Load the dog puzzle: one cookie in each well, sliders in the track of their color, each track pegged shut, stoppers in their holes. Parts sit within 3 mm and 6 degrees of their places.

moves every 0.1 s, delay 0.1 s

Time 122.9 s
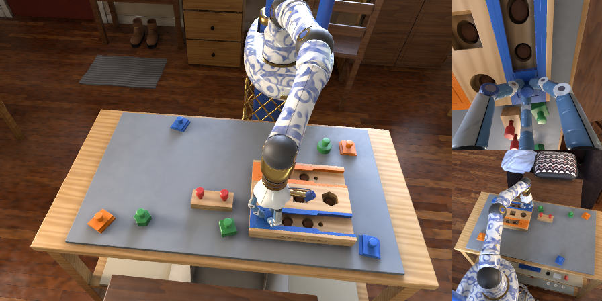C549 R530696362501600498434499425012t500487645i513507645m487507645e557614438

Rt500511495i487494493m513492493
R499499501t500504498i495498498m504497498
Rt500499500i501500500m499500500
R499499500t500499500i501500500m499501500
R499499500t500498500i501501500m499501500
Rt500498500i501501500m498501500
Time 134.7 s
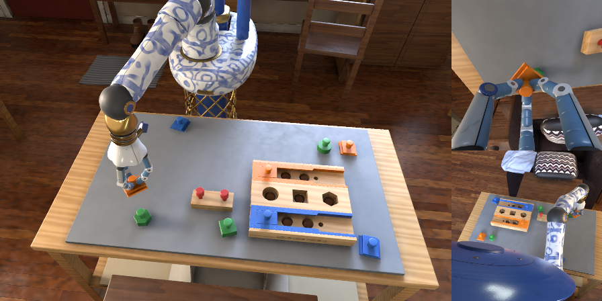C549 R441679377494599490570497428012t500485645i512507645m488507645e480593453

B500544500
B500547500
B500551500
B500555500
B500557500
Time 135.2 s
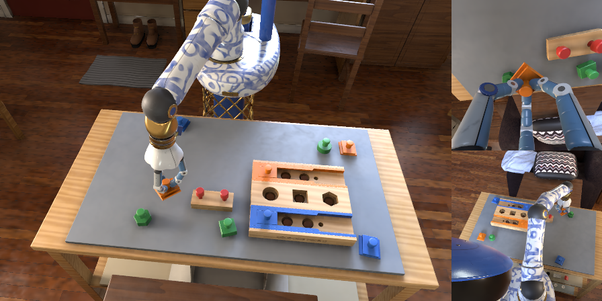C549 R465679375494599490570497428012t500485645i512507645m488507645e503593451

B500558501
B500559501
B500561500
B500560500
B500559500
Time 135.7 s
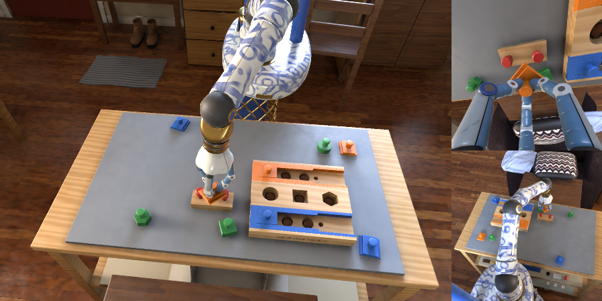C549 R500679371494599490570497428012t500485645i512507645m488507645e539593447

B500556500
B499554500
Ri488488491m512490492 B499551500
B500547500
B500543500
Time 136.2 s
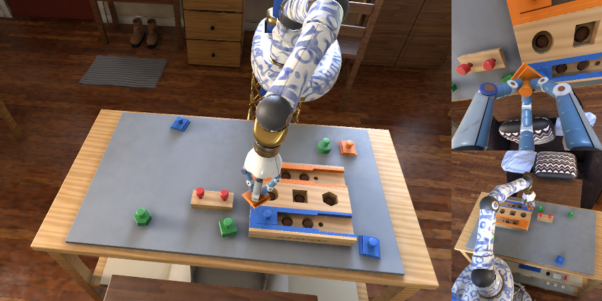C549 R525679369494599490570497428012t500485645i512506645m488506645e562593445

B500539500
B500532500
B500527500
B500521501
B500514501
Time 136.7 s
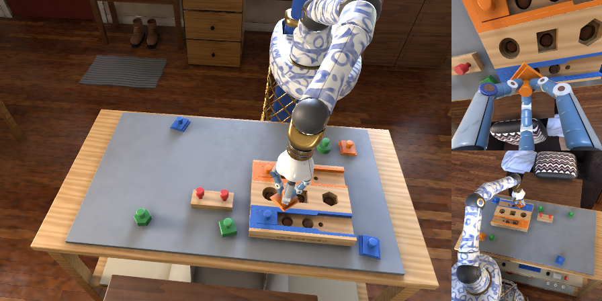C549 R542679367494599490570497428012t500485646i512506645m488506645e581593443

B500507500
hold
hold
Rt500514493m512490492
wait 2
R504501504500504499500
